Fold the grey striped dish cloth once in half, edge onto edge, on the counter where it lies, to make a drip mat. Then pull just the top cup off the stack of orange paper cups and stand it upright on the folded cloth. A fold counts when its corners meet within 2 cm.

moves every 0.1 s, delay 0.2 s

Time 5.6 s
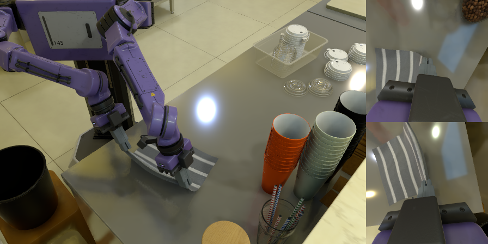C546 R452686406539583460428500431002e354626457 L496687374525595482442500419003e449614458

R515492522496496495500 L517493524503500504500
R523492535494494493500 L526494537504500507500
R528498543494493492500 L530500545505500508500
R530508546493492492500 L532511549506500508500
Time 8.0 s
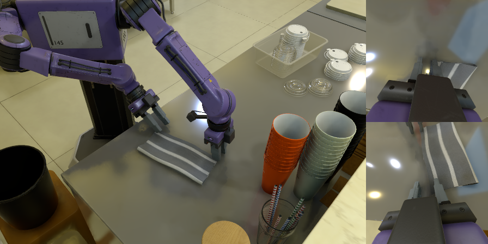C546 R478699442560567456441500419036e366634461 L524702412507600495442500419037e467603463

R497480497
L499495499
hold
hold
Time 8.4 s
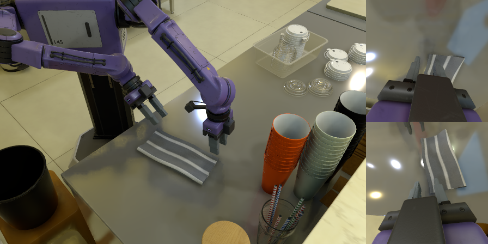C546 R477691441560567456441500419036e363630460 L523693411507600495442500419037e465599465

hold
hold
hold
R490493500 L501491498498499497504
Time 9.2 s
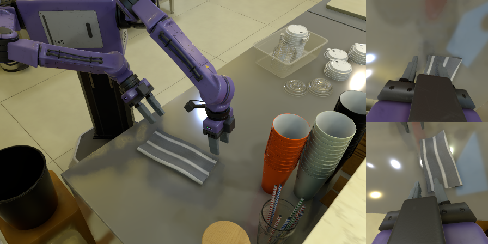C546 R469685441560567456441500419036e358626458 L524686410517598490443501418056e460597466

R441470499502502502503 L505451491489497480507e457489512
R438476499505506505500 L506453490489497479500e463490514
R439481500508509508500 L505457491490497480500e471489515
R456489500507508507500 L504470493492497486500e489486515
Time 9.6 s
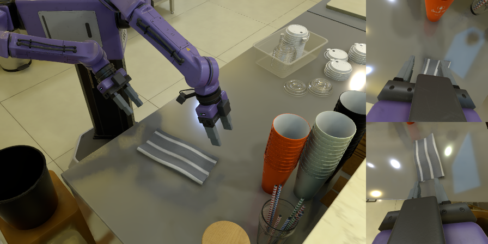C546 R452676441558568456439501421039e339617457 L525672407537591480446503416063e446592470

R477494500 Le506483514
Le519482513
R500500500 Le524482514
Le526483514
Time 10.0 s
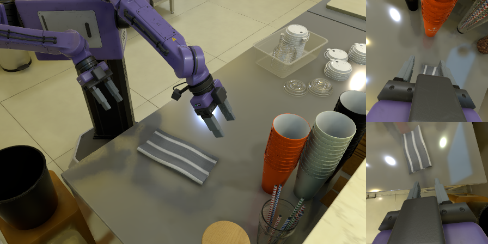C546 R440673441551574457434502425039e331612458 L526664405548584474449503414063e445587475

L499499500e526485514
Le527487513
R497500500501500501500 L500498500500500499508e524489513
R479499499504504504500 L502488497497499494500e505492509
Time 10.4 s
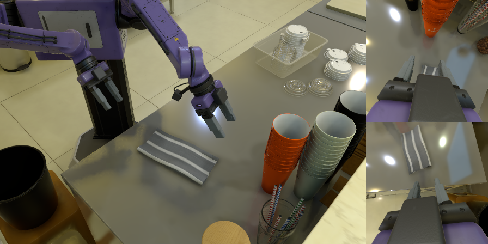C546 R440673441551574457434502425039e331612458 L526664405548584474449503414065e454582480

R457496499508509507503 L504474493493498488507e483497505
R438494499510512510500 L505460489490497482500e465502501
R432494501511513510500 L504454488489497481500
R450496501508509508500 L504465491492498486500e475503500
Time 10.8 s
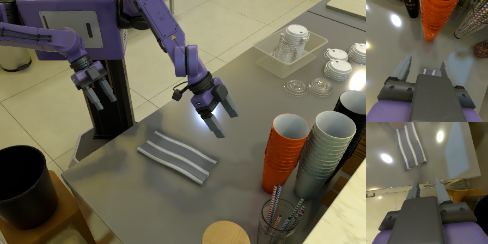C546 R426672441541582459427502432042e324609460 L527655403560574469452503413078e452580482

R474498501505505505500 L503481495496499492500e496497504
R493500500 L503495498e513492508
Le522490510
Le526490511
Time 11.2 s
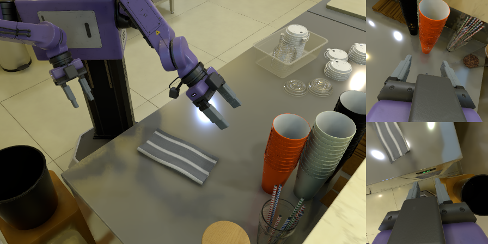C546 R416671441534586462423502437042e316607463 L528649401567566467453503412078e448580483

R495499500501501501500 L500496499499500499505e524491510
R476498500504505504500 L503479492496499494500e506496505
R456496500507509507503 L508461485492498487506e487503496
R448496501509510508500 L512451478490497482500
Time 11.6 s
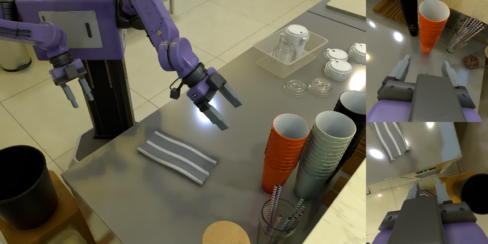C546 R413671441530588463421502439042e315606464 L529645399570563465454503411089e455577486

R452496501508509507500 L512450476489497480505
R470498501 L515454475489497479500
R486499500 L518461475489497480500
L523473477492498486500
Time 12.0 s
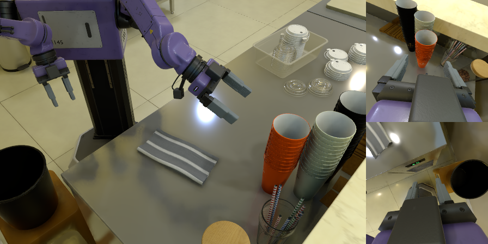C546 R398670441521592467415501447045e305605469 L533630392582543462457501410094e446581481

L524485481495499492500
L519494488
L510498495
L503499499500500499500
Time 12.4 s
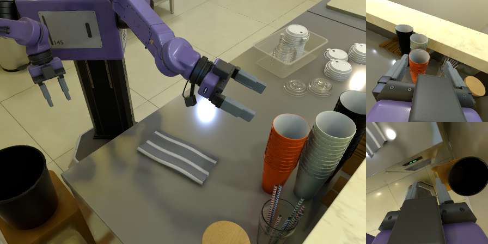C546 R398670441520593468415500447045e304605469 L540623385587530461459500409094e446588474

hold
hold
hold
hold
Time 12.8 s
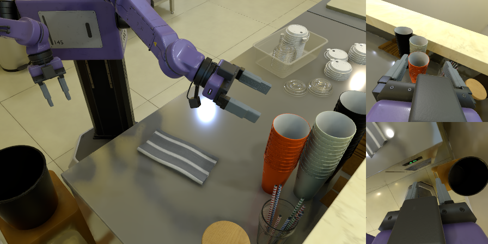C546 R397670441520593468415500447045e304605469 L541623385587529461459500409094e446589474

L510513509
L519524517
L524530515
L523526504
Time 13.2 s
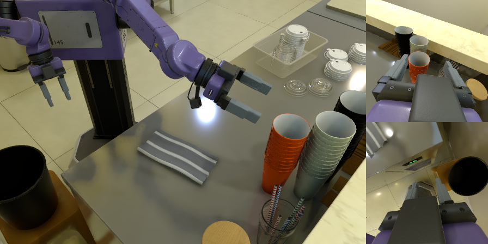C546 R397670441520593468415500447045e304605469 L545628388587529461459500409094e445590473

L527524493
L533522486e531519483
L536519485e536518485
L533514486500500500497
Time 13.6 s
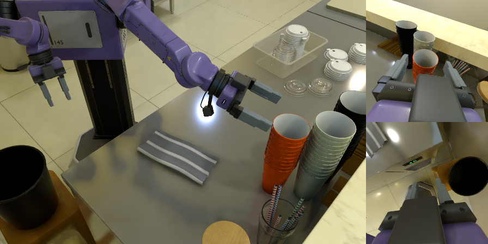C546 R397670441520592468415500447045e304605469 L553635387587529461459500409094e450596467

L525509490
L516503494499500500497
L508500497
L503499499500500500497
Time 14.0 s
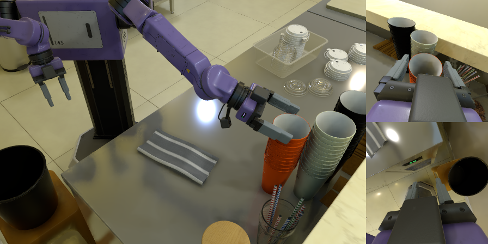C546 R398670441520593468415500447045e304605469 L563639382587530461459500409088e460601464

hold
L500500500500500500497
hold
hold
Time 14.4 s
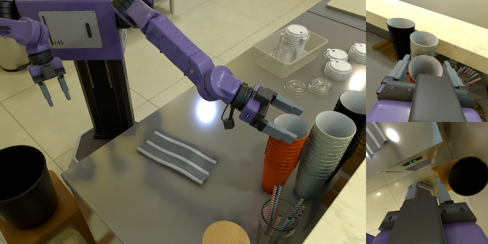C546 R398670441520593468415500447045e304605469 L563639382587530461460500409084e461601464

hold
L500500500500500500497
L500500500500500500496
L500500500500500500509
L500500500500500500497
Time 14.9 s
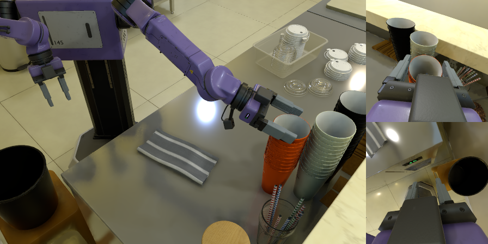C546 R398670441520593468415500447045e304605469 L563639382587529461460500409080e461601463

L500499500
L500497500
L500494500500500500496
L500486500500500500509
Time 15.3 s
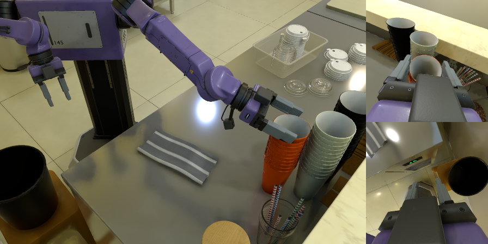C546 R398670441520593468415500447045e304605469 L563639382587529461460500409079e461601464

L500478500500500500497
L499465500500500500496
L500454500500500500509
L500444500500500500497
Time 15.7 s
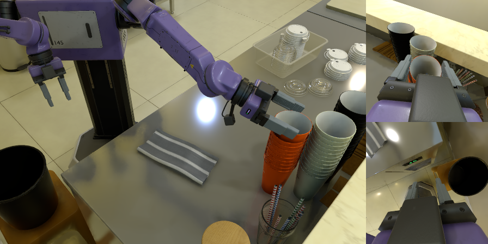C546 R398670441520593468415500447045e304605469 L563633382587529461460500409077e463597466

L500439500
L500441501
L500448501500500500496e518486516
L500466501500501500509
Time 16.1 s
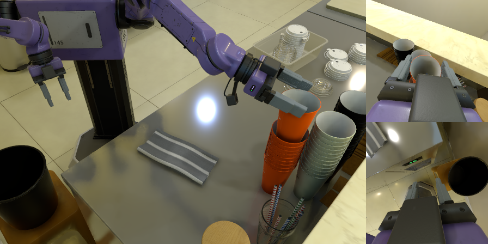C546 R398670441520593468415500447045e304605469 L563611382587530462460500409076e468590472

L500483500499501500497
L500495499499500500496
L500499499500500500509
L500500499500500500509
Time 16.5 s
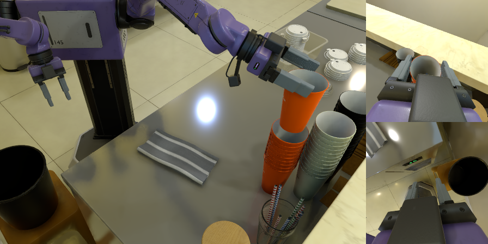C546 R398670442520593468415500447045e304605469 L563604382587529461459500409076e472588475

hold
L500500501
hold
hold
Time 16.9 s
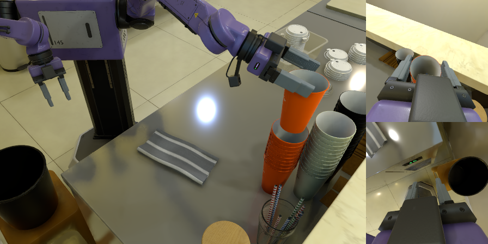C546 R398670441520593468415500447045e304605469 L563604382587530461459500409077e472588475

hold
Le503500501
Le510498505
Le516497509
Le521496511
Le523498511
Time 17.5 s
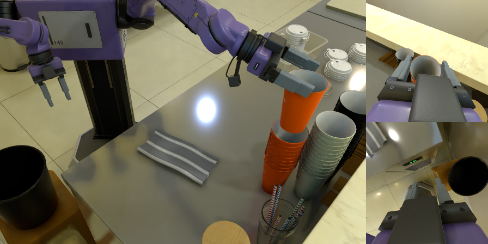C546 R398670441520593468415500447045e304605469 L563604382587530461459500409076e474587477

L493499503e513493513
L481498508e497486515
L464496515e479476520
L449495522e465470525
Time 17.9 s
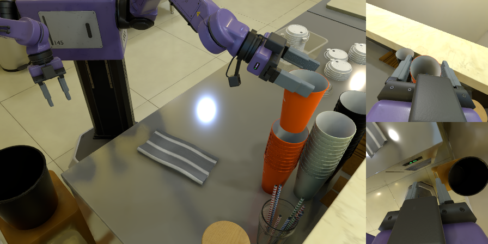C546 R398670441520593468415500447045e304605469 L562604383587529461459500409076e479585481

L441498527e457470528
L438503529e454474529
L441514529e454481526
L444525527e454488521
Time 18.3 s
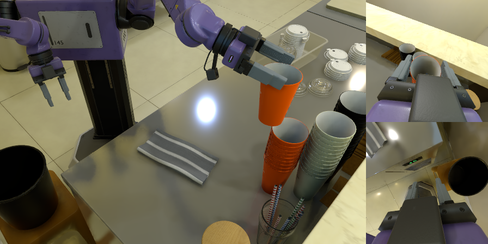C546 R397670441520593468415500447045e304605469 L543603391587529460458499409076e465575490

L448536525e454494514
L451544523e455500508
R500500500 L454549522e460503505
L456551521e473502505
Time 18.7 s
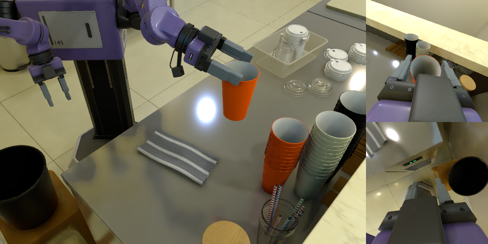C546 R398670441520593468415500447045e304605469 L527612399587529460459500409076e450572497

L457551521e489500504
L457551520e498500502
L458553519e501502496
L461556517e499506488
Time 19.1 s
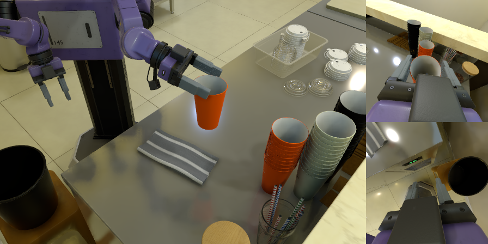C546 R398670441520593468415500447045e304605469 L509631407587529461459500409076e443572499

L466559515e500510479
L472563513e497516471
L480562509e502519466
L488560506e500523464
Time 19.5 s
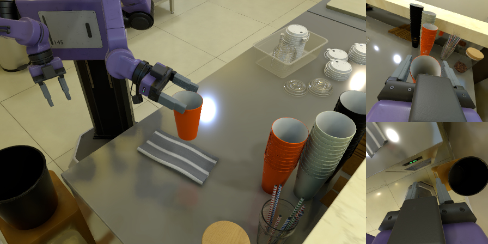C546 R398670441520593468415500447045e304605469 L497650413587529461459500409076e442575493

L494549503e498522469
L498535501e496518478
L499519501
hold
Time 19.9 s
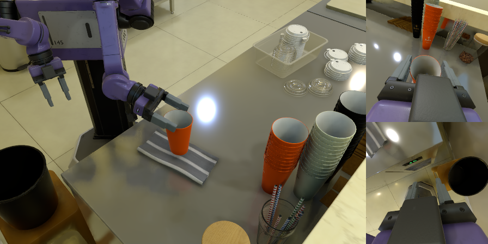C546 R398670441520593468415500447045e304605469 L494668414587529461459500409076e441582482

L500502501
hold
L501502500501500500500
L501502500501500500518
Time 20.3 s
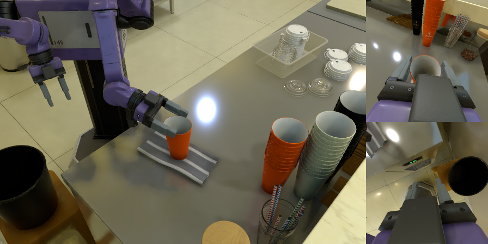C546 R398670442520592468415500447045e304605469 L494670414587529461459499409076e441583481

hold
hold
L500499500
hold
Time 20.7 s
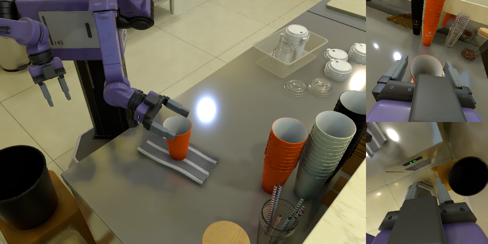C546 R398670441520593468415500447045e304605469 L494671414587529461459500409094e441584481

L499498500
L500497500
L499491500
L497483501
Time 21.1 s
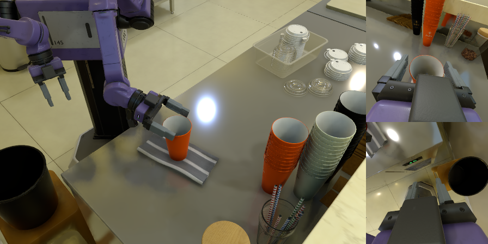C546 R398670441520593468415500447045e304605469 L494670414587529461459500409094e441583481

L491472504e502484521
L484462508e501479530
L476459511e499478535
L472462513e499481534
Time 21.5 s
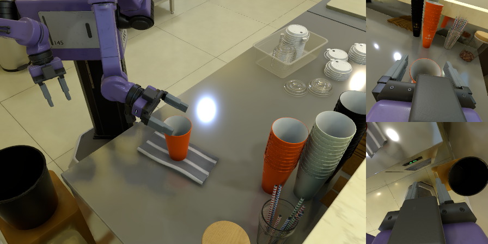C546 R398670441520593468415500447045e304605469 L491662415587529461459500409094e441578487

L476473511e502487524
L485485506
hold
hold
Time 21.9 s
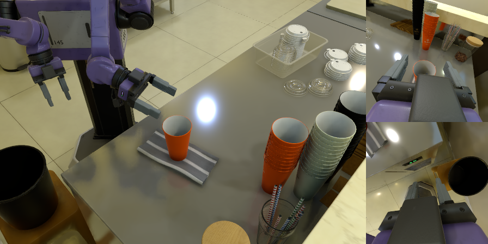C546 R398670442520593468415500447045e304605469 L483651419587529461459500409094e442573497

hold
hold
hold
hold
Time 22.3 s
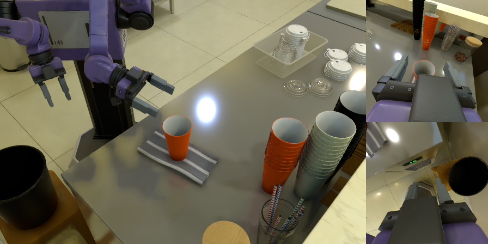C546 R398670441520593468415500447045e304605469 L483651419587529461459500409094e442573497

hold
hold
hold
hold
